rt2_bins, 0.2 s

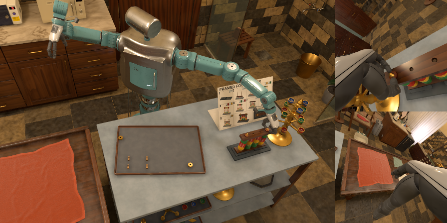R 445 -363 1315, 0 0 -100, 100 0 0, 96, tips 15 -12 123, 21 106 124, 4 106 125. L 229 864 970, -10 -6 -99, -51 -85 10, 9, tips 18 -29 107, 18 -63 108, 6 -44 65. Base. Camera 1449 569 2281, -64 -18 -75, -35 94 7

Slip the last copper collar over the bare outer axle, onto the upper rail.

0 128 128 128 128 128 128 0 128 128 128 128 128 128 128 128 128 128 128 129 128 128 128 230 129 130 129 128 125 130 128 128 128 128 128 128
